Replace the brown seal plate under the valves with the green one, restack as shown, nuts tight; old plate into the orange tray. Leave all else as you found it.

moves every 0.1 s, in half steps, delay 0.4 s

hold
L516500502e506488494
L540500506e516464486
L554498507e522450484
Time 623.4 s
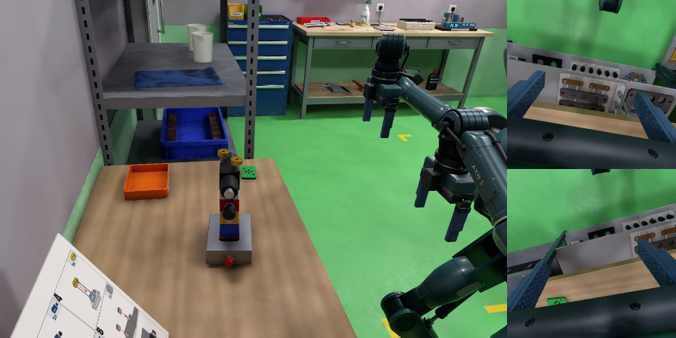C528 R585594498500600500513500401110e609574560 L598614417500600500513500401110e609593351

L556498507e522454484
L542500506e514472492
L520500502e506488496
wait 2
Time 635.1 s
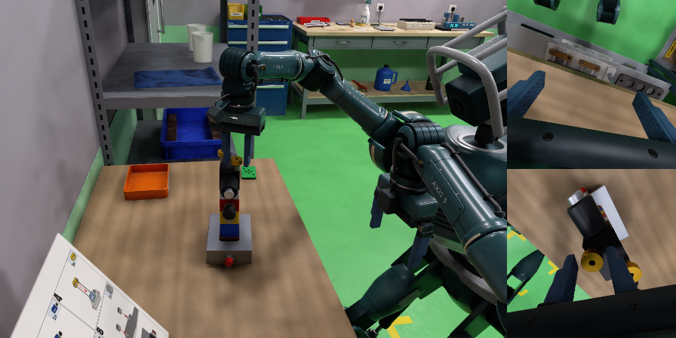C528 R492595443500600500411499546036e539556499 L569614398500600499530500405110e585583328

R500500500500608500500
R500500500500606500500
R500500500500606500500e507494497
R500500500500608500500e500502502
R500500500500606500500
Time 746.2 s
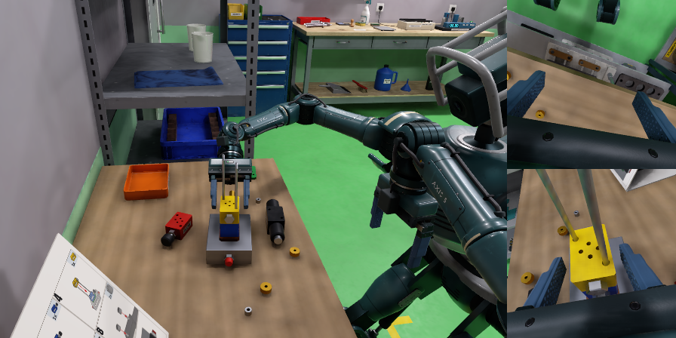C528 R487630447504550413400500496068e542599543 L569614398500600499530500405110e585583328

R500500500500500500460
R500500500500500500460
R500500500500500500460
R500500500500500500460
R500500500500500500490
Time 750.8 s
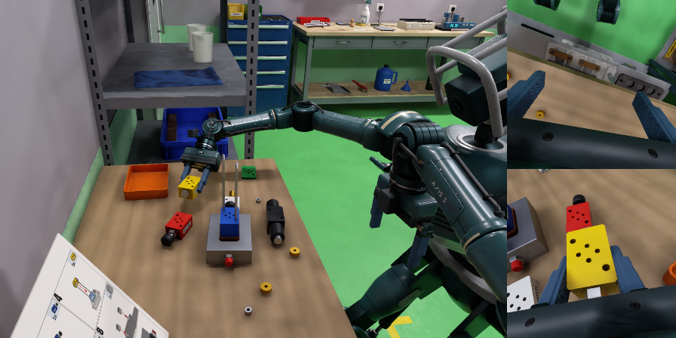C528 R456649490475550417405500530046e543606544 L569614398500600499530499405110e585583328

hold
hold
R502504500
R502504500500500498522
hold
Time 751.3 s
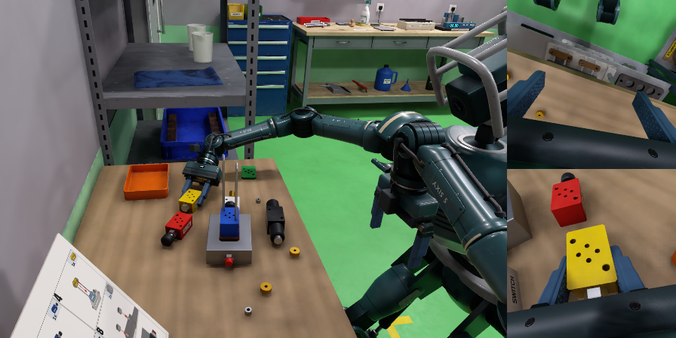C528 R455654490473550418405500531046e543609543 L570614398500600500530500405110e585583328

hold
R500500500
hold
hold
R502496500
R504474511502498500500
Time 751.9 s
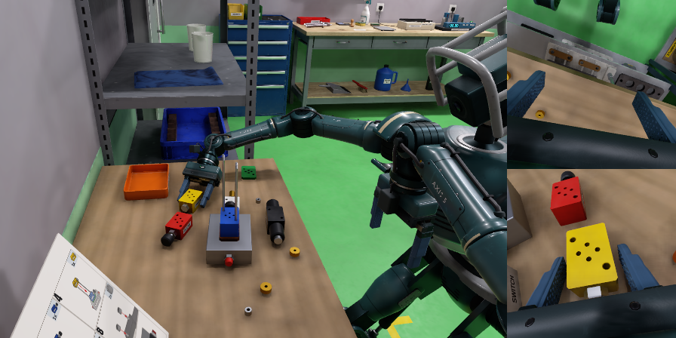C528 R456654490473550418405500531068e543609543 L569614398500600499530500405110e585583328

R509452518502496500500
R523436510500492500500
R534434489498486500500
R546436465500482500500
R556442442500480500500
R563452429500480500500
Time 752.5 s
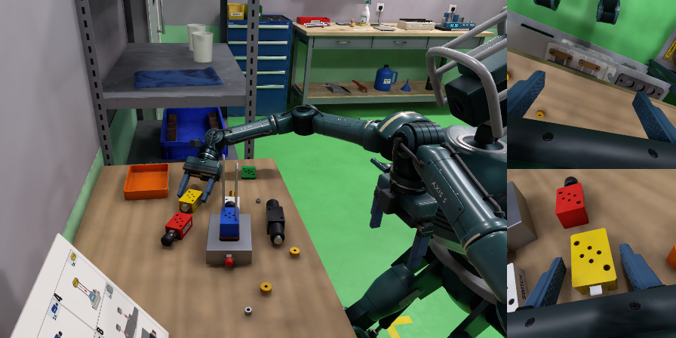C528 R457648492475550417404500529068e545606546 L569614398500600499530500405110e585583328

R563462423498478500500
R564472421498478500500e502486500
R564480421500480500500
R558486431500482500500
R550494445500486500500
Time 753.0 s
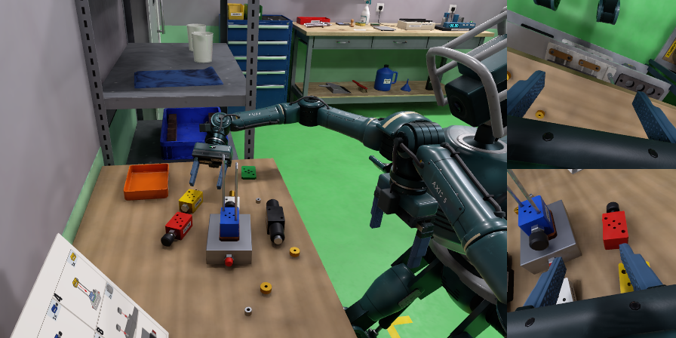C528 R471633479489550414401500513068e549601550 L569614398500600499530500405110e585583328

R530496468498492500500
R510498489
hold
hold
R499518480
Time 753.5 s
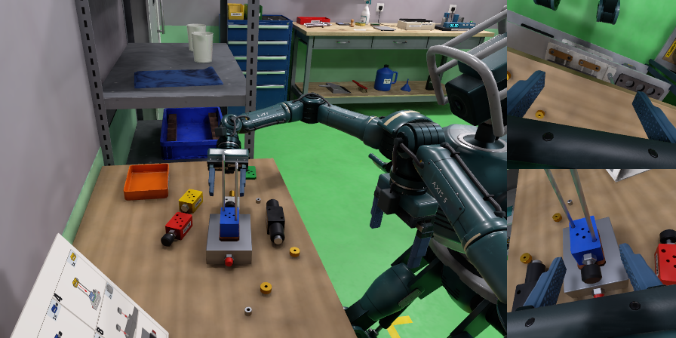C528 R486629461502550414400500497068e548599549 L569614398500600499530500405110e585583328

R501538458
R503550448
R503548448
R501536458
R500524474
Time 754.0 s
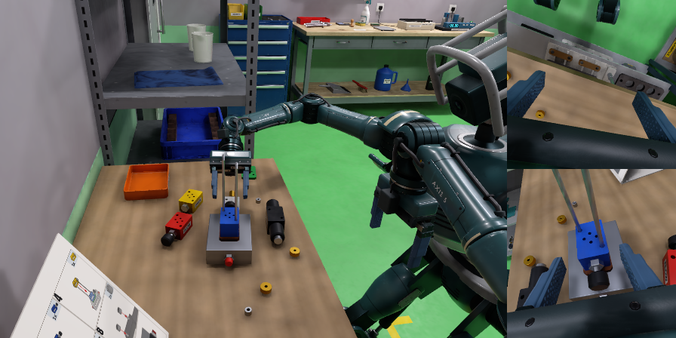C528 R487632457503550413400500497068e546601547 L569614398500600499530500405110e585583328

R500512488
hold
hold
R500500500500498500460
R500500500500498500460
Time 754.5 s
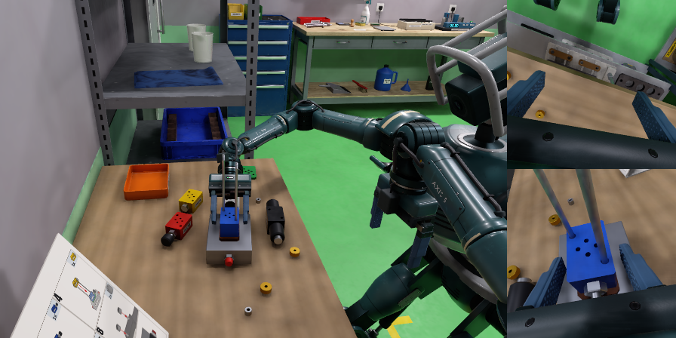C528 R487641447503550413400500497068e542604543 L569614398500600499530500405110e585583328

R500500500500500500460
R500500500500500500460
R500500500500500500460
R500500500500500500490
R500500500500500498490
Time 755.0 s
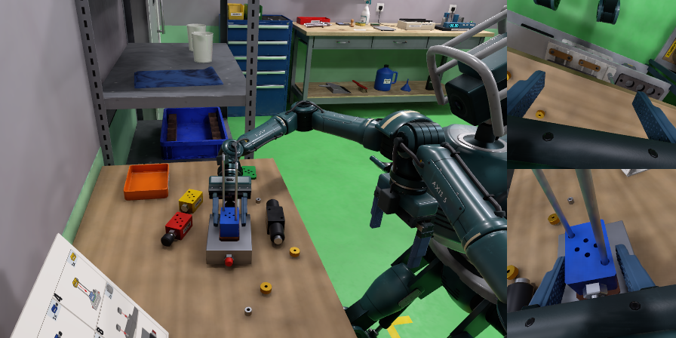C528 R487641447504550413400500496050e542604543 L569614398500600499530500405110e585583328

R500500500500500498490e498490500
Re498492498
hold
hold
hold
hold
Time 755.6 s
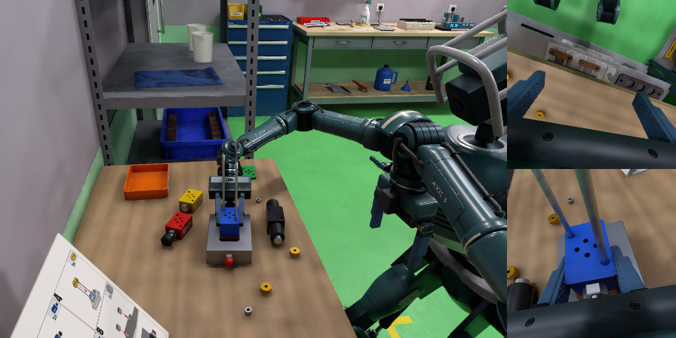C528 R487641447503550413400500496046e542603543 L569614398500600499530500405110e585583328

R500482500
R500460500
R498426500
R498402500
R498396500
R498388502
R498388502e499460494
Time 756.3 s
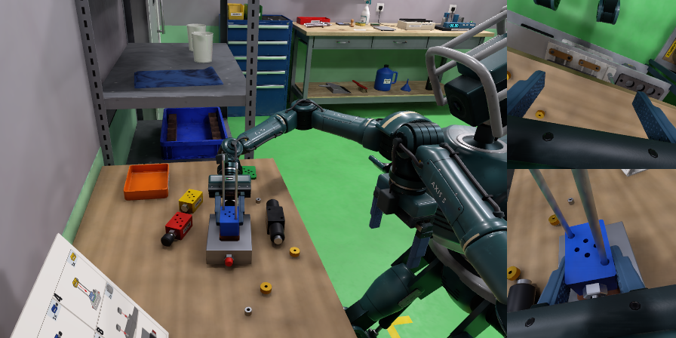C528 R487637447504551414400501496046e542600543 L569614398500600499530499405110e585583328

R498390502498502502500e501458494
R496394501e498462489
R496396499e496464485
R496404499
R496420501
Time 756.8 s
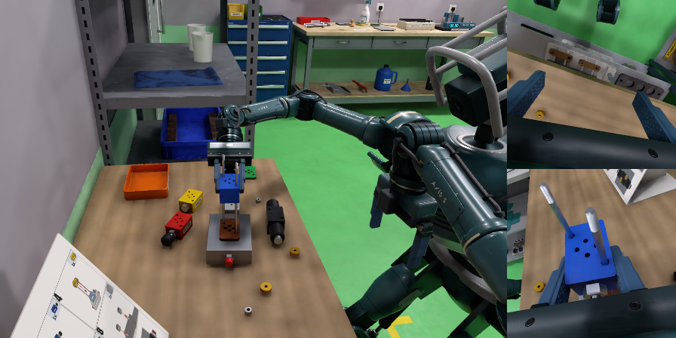C528 R487611447504551414400501496046e543591542 L569614398500600499530500405110e585583328

R496448501
hold
hold
hold
R528492476500496502500
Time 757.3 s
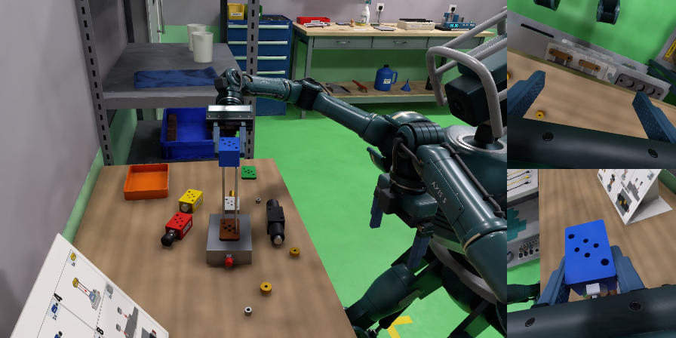C528 R487589447504551414400501496046e541584538 L569614398500600499530500405110e585583328

R555492452500492502500
R574488433498490500500
R579492430498490500500e497486491
R579498428498490500500e496482487
R578506432498490500500
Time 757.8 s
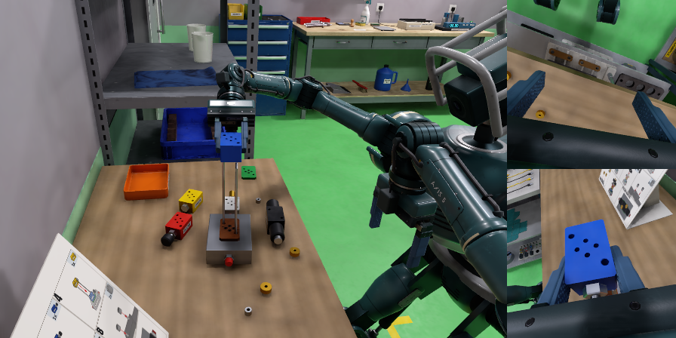C528 R494588441506551414400500493046e541583538 L569614398500600499530500405110e585583328

R576522434498490500500
R569538439500490500500
R564556444500490500500
R557568451498490500500
R547578459498490500500
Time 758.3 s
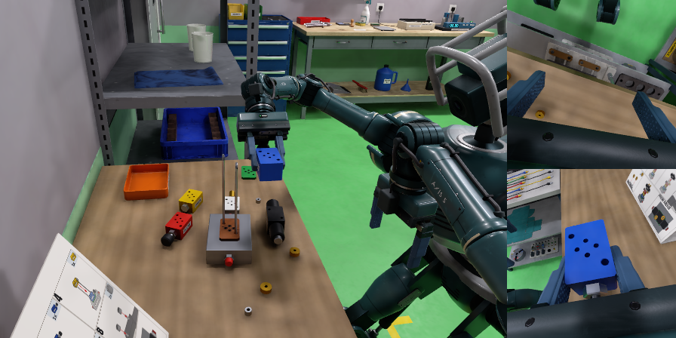C528 R514591422514550415401500484046e540580535 L569614398500600499530499405110e585583328

R540584466498490500500e481524479
R537590472500490500500
R532594477500490500500
R526596480498490500500
R523596484498490500500
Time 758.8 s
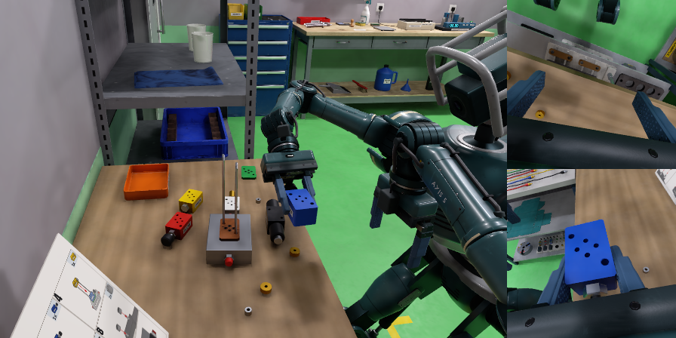C528 R528612409522550416403500475046e535585529 L569614398500600499530500405110e585583328

R520600487500490500500
R515600492500490500500
R509588495500492500500e494554487
R504574499498494500500e496544485
R502548500e499530492
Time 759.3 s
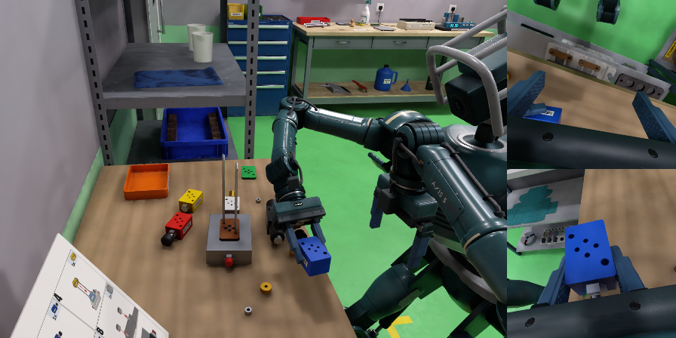C528 R534639404530550419406500466046e530598522 L569614398500600500530500405110e585583328

R502528502
R502510502
R502500502500500500500
hold
hold
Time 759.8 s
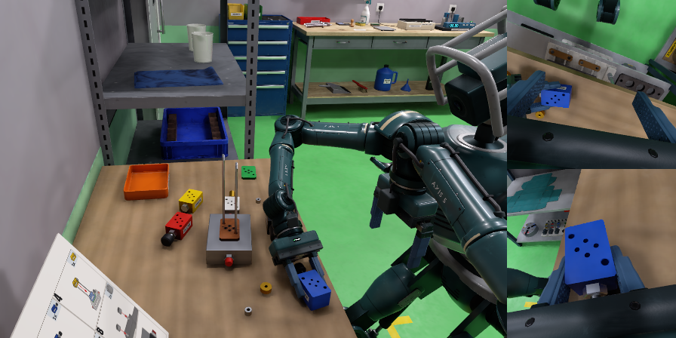C528 R535654403533550420407500463046e529609519 L569614398500600500530500405110e585583328

R500500502
R500502502
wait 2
R500500502
R500502500500500498522
hold
R502500500
hold
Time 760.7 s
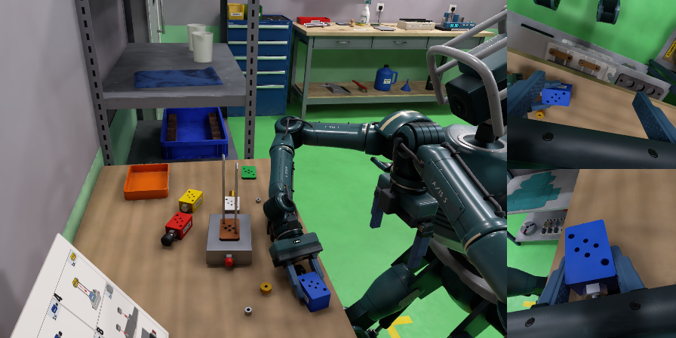C528 R535655403532550420407500462046e529609519 L569614398500600500530500405110e585583328

R500496502
R494474513500502500500
R489448531502504502500
R487436555506506503500
R485440575508508501500
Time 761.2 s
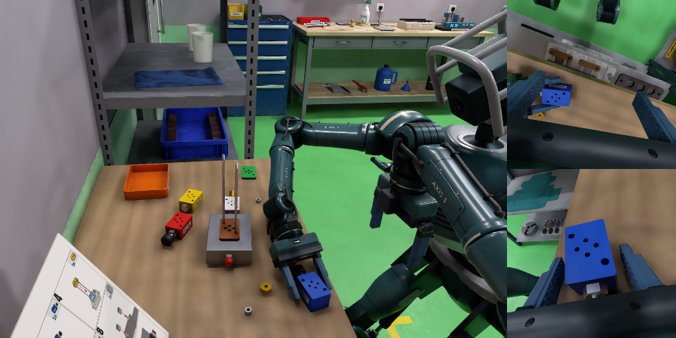C528 R535655403533550420407500462068e529609519 L569614398500600499530500405110e585583328

R483448590508510501500
R482460596508512503503
R479468600510512504500
R475474603510512502500
R467480600510510502500
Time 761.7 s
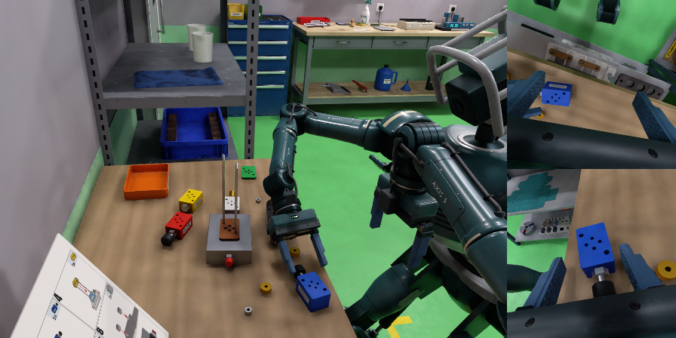C528 R531641417527554420405500468068e536599535 L569614398500600500530500405110e585583328

R457486598510510502500e557500550
R444488592510510502500e545498536
R435492586508512501500e531496521
R420496576510512502500e511500508
R411498562510510502500e493496495
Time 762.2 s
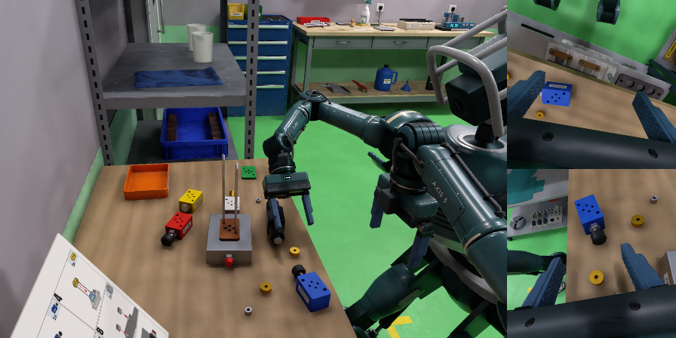C528 R525634444517560422402500479071e553597553 L569614398500600500530500405110e585583328

R399502546510510500500
R396504527510512500500
R408506503508512501500
R426506484506510501500
R456504485
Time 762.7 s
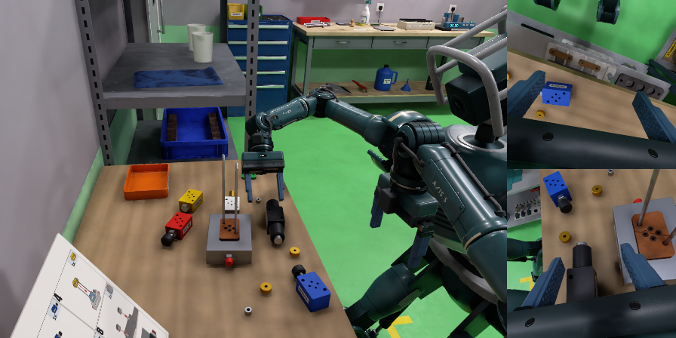C528 R505632464508566426401500489071e555596554 L569614398500600499530500405110e585583328

hold
R500500500502500502500
hold
hold
R499518482
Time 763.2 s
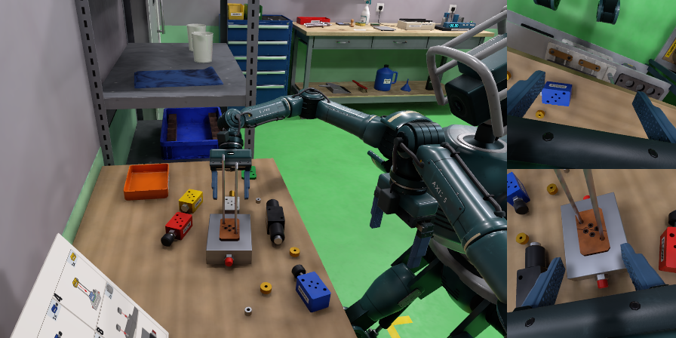C528 R486633464503570429400501496071e546595546 L569614398500600499530500405110e585583328

R500536465
R501544456
R503542458e483506481
R504534466e487500484
R502522476
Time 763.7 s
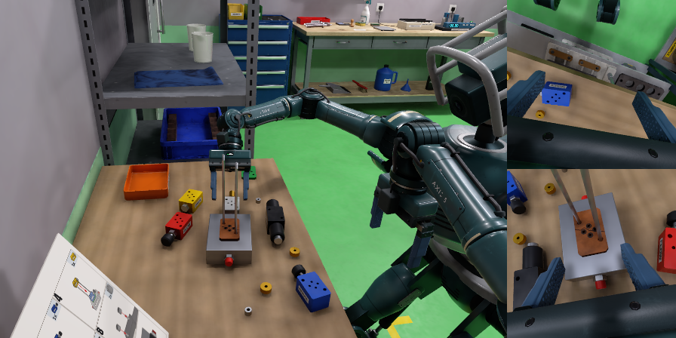C528 R486636460503571429400500496071e544595545 L569614398500600499530500405110e585583328

R500510488
hold
hold
R500500500500502500460
R500500500500502500460
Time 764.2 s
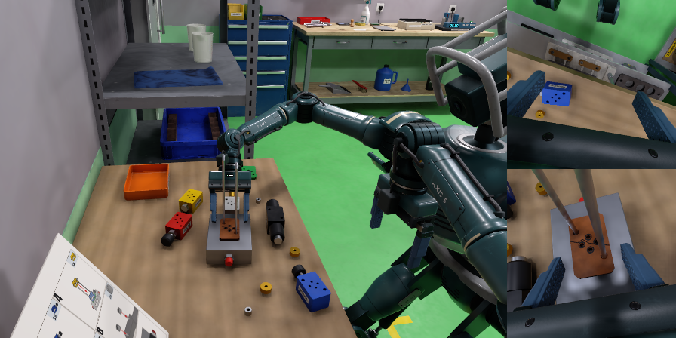C528 R487644453503571429400500496071e541596541 L569614398500600499530500405110e585583328

R500500500500500500460
R500500500500498500460
R500500500500500500460
R500500500500500500490
R500500500500500500490
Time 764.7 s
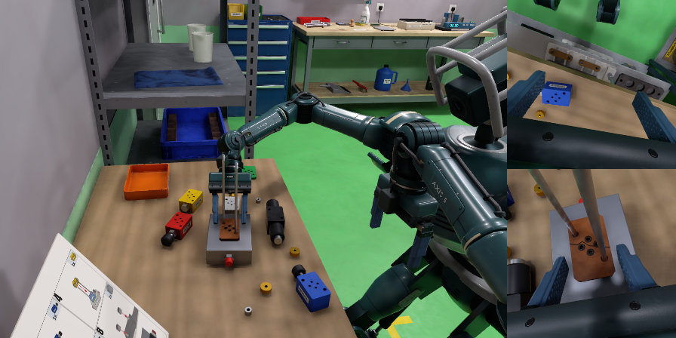C528 R487644452502571429400500497050e541596541 L569614398500600499530500405110e585583328

R500500500500500500490
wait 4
R500482500
R500458500
R498430500
R498412500
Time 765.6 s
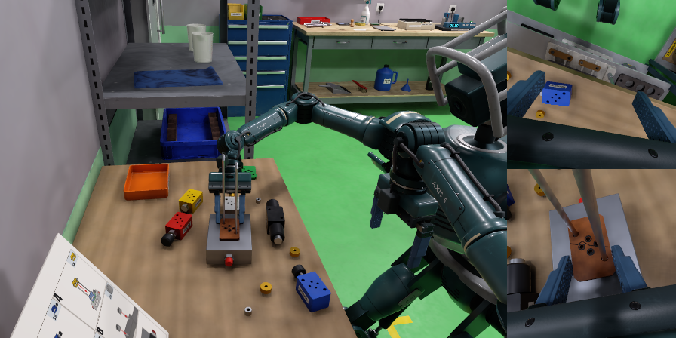C528 R487644452502571429400500497049e541596541 L569614398500600499530500405110e585583328

R498402500
R498398500
R498398500e502460490
R496398499e502458488
R496400499
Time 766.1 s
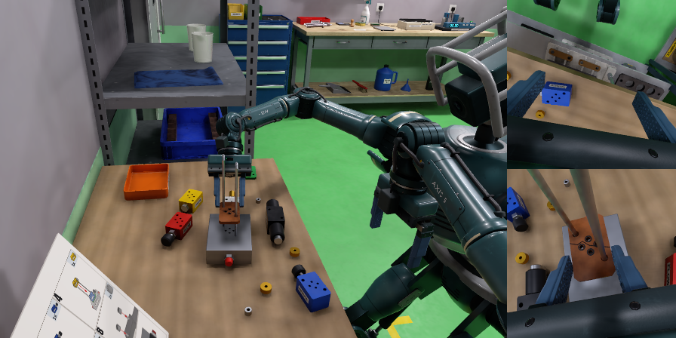C528 R487623452503571430400500496049e542591541 L569614398500600499530500405110e585583328

R496400499
R496412499
R496426499
R496456499
hold
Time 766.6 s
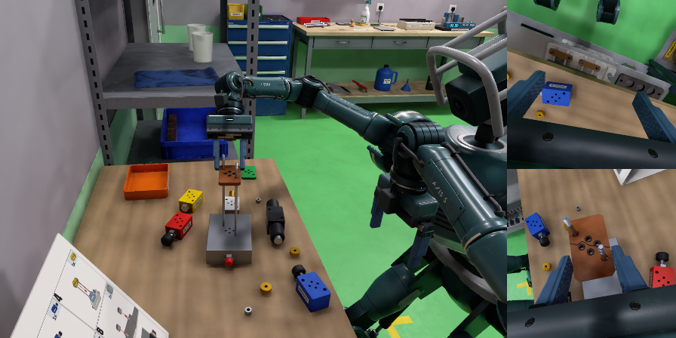C528 R487599452503571430400501496049e541581537 L569614398500600499530500405110e585583328

hold
hold
hold
R476500520500514500500
R455498539500530500500
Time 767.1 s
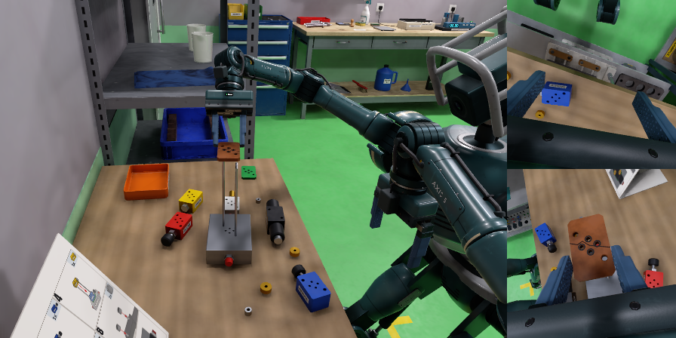C528 R487589452503571429400500496049e541577534 L569614398500600499530500405110e585583328

R443502549500536500500e513494516
R441506549500538500500
R441514551500540500500
R441520551500540502500
R443526549500538502500
R445528548500538500500
